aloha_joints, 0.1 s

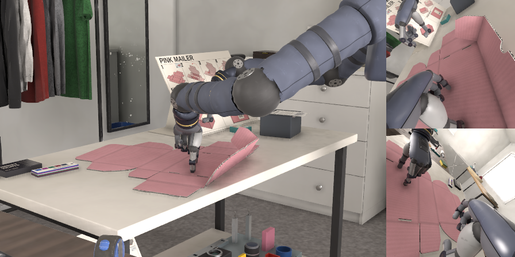R joints 42 28 -42 76 74 -48 -44, 637 -105 82, 23 19 -95, 47 83 28, 28, tips 16 17 107, 16 77 108, 7 43 74, -10 40 66, -22 39 59. L joints 49 36 -67 82 80 -50 -38, 546 108 17, 1 -1 -100, -34 94 -1, 47, tips 15 -3 124, 15 -86 125, 6 -44 72, -10 -41 65, -21 -39 59. Torso joints 718. Base. Camera -44 1423 413, 40 -89 -21, -91 -41 0
[0.850, 0.623, -1.165, 1.427, 1.398, -0.878, -0.661, 0.49, 0.015, -0.003, 0.124, 0.015, -0.086, 0.125, 0.006, -0.044, 0.072, -0.010, -0.041, 0.065, -0.021, -0.039, 0.059, 0.726, 0.492, -0.741, 1.330, 1.291, -0.846, -0.761, 0.30, 0.016, 0.017, 0.107, 0.016, 0.077, 0.108, 0.007, 0.043, 0.074, -0.010, 0.040, 0.066, -0.022, 0.039, 0.059, 0.718, 0.000, 0.000, 0.000]

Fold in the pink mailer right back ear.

[0.840, 0.606, -1.181, 1.388, 1.388, -0.877, -0.673, 0.47, 0.015, -0.006, 0.124, 0.015, -0.088, 0.126, 0.006, -0.044, 0.073, -0.010, -0.041, 0.064, -0.021, -0.039, 0.058, 0.738, 0.431, -0.750, 1.160, 1.304, -0.804, -0.892, 0.30, 0.016, 0.017, 0.107, 0.016, 0.077, 0.107, 0.007, 0.043, 0.074, -0.010, 0.041, 0.065, -0.021, 0.039, 0.059, 0.717, 0.000, 0.000, 0.000]
